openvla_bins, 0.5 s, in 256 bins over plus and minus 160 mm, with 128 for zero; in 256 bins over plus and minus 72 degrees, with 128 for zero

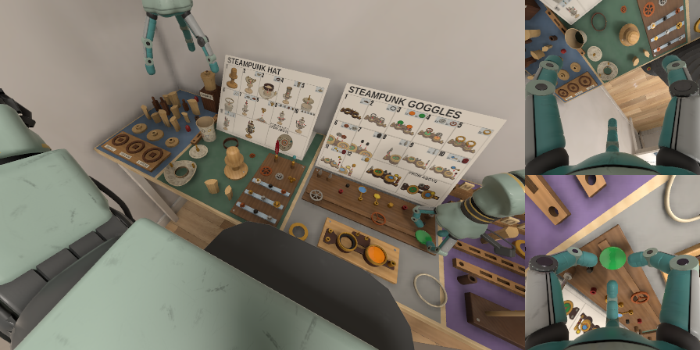R 480 173 550, 0 59 80, -100 2 -1, 47, tips 0 -32 133, 28 16 133, -27 16 132. L -184 -277 455, 0 60 80, 90 36 -27, 142, tips 0 82 147, 71 -41 147, -71 -41 147. Base. Head 26 53. Camera 1385, 0 -59 -80

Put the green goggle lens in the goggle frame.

127 139 143 128 128 128 85 128 128 128 128 128 128 128 128 128 128 128 128 128 128 128 255 128 128 128 128 128 128 128 128 128 128 128 128 128 128
